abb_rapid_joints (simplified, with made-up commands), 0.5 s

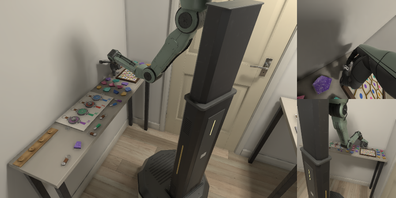R joints -16 24 75 -31 -72 51, 728 97 18, 6 -4 -100, 85 -52 7, 13, tips 23 33 129, 24 78 131, 8 53 76, -13 51 69. Torso joints 714. Base. Camera -522 680 787, 64 -48 -60, -58 -81 3
MoveAbsJ [-16.4,23.8,75.3,-31.0,-71.7,50.8], v10, fine, tool0;
g_MoveTo 13.3;
Set_thumb [23.2,33.0,129.0];
Set_index [23.5,77.6,130.7];
Set_middle [8.3,53.2,76.4];
Set_ring [-13.4,50.6,68.7];
Set_torso [714.0];
Set_base [0.0,0.0,0.0];

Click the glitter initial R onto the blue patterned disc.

MoveAbsJ [-15.7,17.0,90.2,-16.1,-69.1,23.6], v150, fine, tool0;
g_MoveTo 0.0;
Set_thumb [22.1,37.5,126.4];
Set_index [24.5,71.1,128.2];
Set_middle [8.3,54.4,76.1];
Set_ring [-13.3,51.3,67.9];
